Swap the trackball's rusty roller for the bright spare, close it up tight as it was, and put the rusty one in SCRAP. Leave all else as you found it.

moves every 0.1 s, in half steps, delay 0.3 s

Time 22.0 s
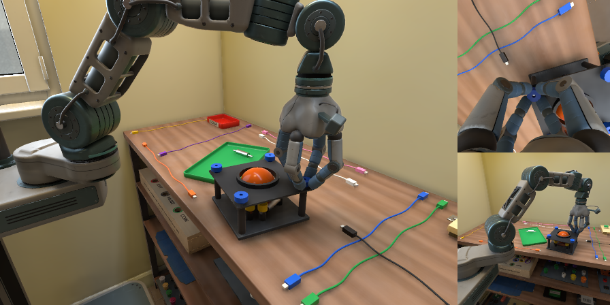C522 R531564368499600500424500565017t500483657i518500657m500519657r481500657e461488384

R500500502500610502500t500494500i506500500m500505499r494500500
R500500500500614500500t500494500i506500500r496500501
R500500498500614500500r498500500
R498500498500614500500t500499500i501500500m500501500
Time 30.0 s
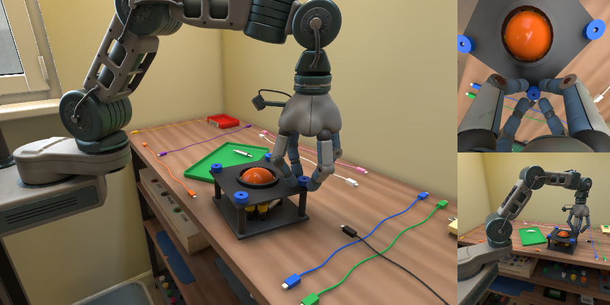C522 R531563368500600500599500517032t500475657i525500657m500525658r475500658e463488391

R500500500500614500500
R500500500500614500500
R500500500500614500500
R500500500500614500500
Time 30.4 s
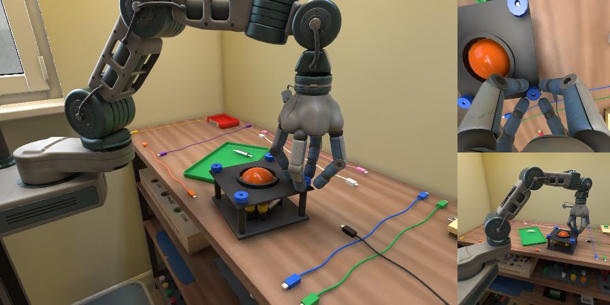C522 R531563368500600500579500438032t500475657i525500657m500525658r475500658e464488393

R500500500500614500500
R500500500500614498500
R500500502500614498500
R500500502500614500500
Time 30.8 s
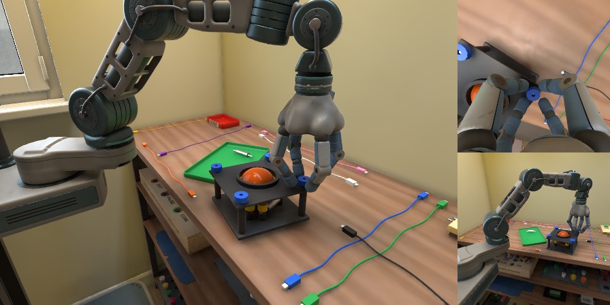C522 R531564368499600500507500400032t500475657i525500657m500525658r475500658e465490395

R500500500500614500500
R500500500500614500500
R498498500500608500500
R500500500500568500500
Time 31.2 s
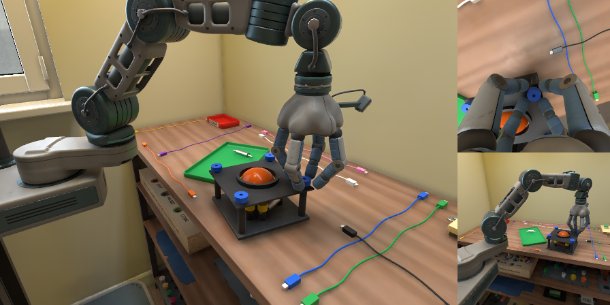C522 R531564368500600500439500421032t500475657i525500657m500525658r475500658e465491397

R500500500500526500500
hold
hold
hold
